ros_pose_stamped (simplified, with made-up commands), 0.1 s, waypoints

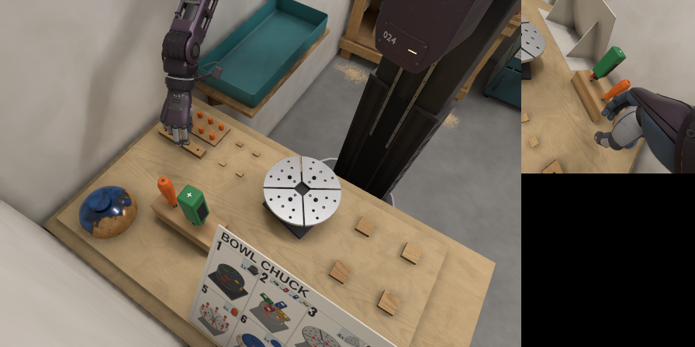R 580 -224 194, 1 -2 -100, 78 63 0, 27, tips 13 19 104, 20 58 105, 6 60 105, -8 33 55, -18 33 50. Base. Camera 782 265 854, -35 -38 -86, -75 66 2
pose: {position: {x: 0.5804, y: -0.2236, z: 0.1939}, orientation: {x: 0.429, y: 0.903, z: -0.006, w: 0.011}}
gripper: {position: 0.0269}
thumb: {thumb_x: 0.0127, thumb_y: 0.0194, thumb_z: 0.1040}
index: {index_x: 0.0199, index_y: 0.0582, index_z: 0.1050}
middle: {middle_x: 0.0056, middle_y: 0.0597, middle_z: 0.1049}
ring: {ring_x: -0.0082, ring_y: 0.0334, ring_z: 0.0550}
little: {little_x: -0.0180, little_y: 0.0325, little_z: 0.0499}
base: {forward: 0.0000, left: 0.0000, turn_left: 0.000}

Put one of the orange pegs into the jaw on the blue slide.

pose: {position: {x: 0.5126, y: -0.2732, z: 0.1270}, orientation: {x: 0.345, y: 0.939, z: -0.003, w: 0.003}}
gripper: {position: 0.0279}
thumb: {thumb_x: 0.0127, thumb_y: 0.0189, thumb_z: 0.1050}
index: {index_x: 0.0199, index_y: 0.0591, index_z: 0.1050}
middle: {middle_x: 0.0046, middle_y: 0.0599, middle_z: 0.1049}
ring: {ring_x: -0.0084, ring_y: 0.0334, ring_z: 0.0560}
little: {little_x: -0.0174, little_y: 0.0325, little_z: 0.0505}
base: {forward: -0.0002, left: 0.0005, turn_left: 0.000}
